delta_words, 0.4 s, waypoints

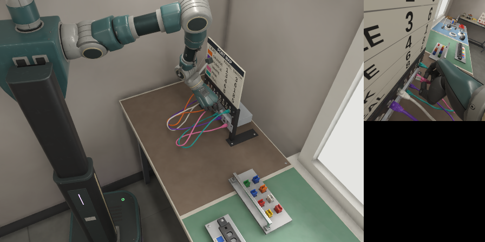R 144 922 951, 31 93 21, 55 1 -84, 2, tips 18 35 106, 19 59 108, 6 45 62, -10 42 56, -22 42 51. Base. Camera 1908, 0 73 68, 100 0 0

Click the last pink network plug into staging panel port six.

R right 6 down 6 away 4 tipaway 0 close 2t502519487i503481487m500499500r500499501l501499501 B500500500
